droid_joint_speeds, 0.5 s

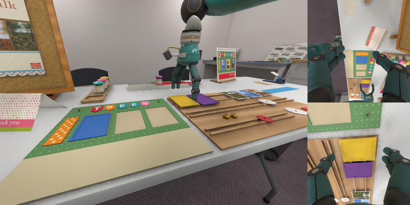R joints 108 72 -81 105 94 -80 56, 512 -222 817, -1 1 -100, 100 0 -1, 116, tips 0 -67 145, 12 66 146, -12 66 147. L joints 154 97 -98 118 -60 100 52, 399 294 1045, 1 0 -100, 100 0 1, 67, tips 0 43 146, 12 -41 146, -12 -41 146. Torso joints 372. Base. Head -14 24. Camera 183 -23 928, 89 -23 -41, -25 -97 0

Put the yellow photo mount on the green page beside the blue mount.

[-0.06, -0.01, -0.01, -0.02, -0.05, 0.05, -0.02, 0.08, 0.000, 0.000, 0.000, 0.000, 0.000, 0.000, 0.000, 0.000, 0.000, 0.00, 0.00, 0.00, 0.00, 0.00, 0.00, 0.00, 0.46, 0.000, 0.000, 0.000, 0.000, 0.000, 0.000, 0.000, 0.000, 0.000, 0.000, 0.000, 0.000, 0.000, 0.00, 0.00]
